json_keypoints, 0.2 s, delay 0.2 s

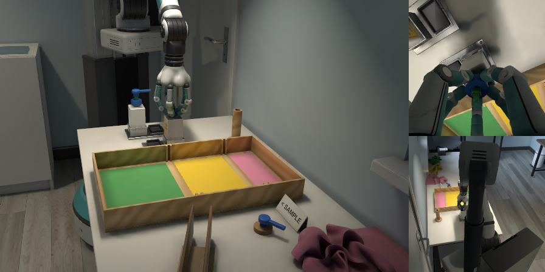R 602 -202 131, 0 -1 -100, 96 -27 0, 29, tips 0 -23 146, 22 -7 146, 13 18 146, -13 18 146, -22 -7 146. Base. Camera 1546 -939 543, -68 63 -39, 67 74 3
{"arm": {"points": [602.3, -200.5, 250.9, 578.5, -194.9, 130.9, 625.8, -208.2, 130.9], "thumb": [0.0, -23.1, 145.9], "index": [21.9, -7.4, 146.3], "middle": [13.0, 18.1, 146.1], "ring": [-12.8, 18.2, 145.7], "little": [-22.3, -6.9, 146.0]}, "base": [0.0, 0.0, 0.000]}

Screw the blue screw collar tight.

{"arm": {"points": [602.1, -201.7, 250.7, 594.7, -186.8, 130.6, 609.1, -218.1, 130.8], "thumb": [0.0, -10.9, 139.9], "index": [3.0, -0.5, 136.0], "middle": [2.6, 2.7, 136.7], "ring": [-3.0, 3.8, 136.4], "little": [-4.0, -2.5, 136.6]}}
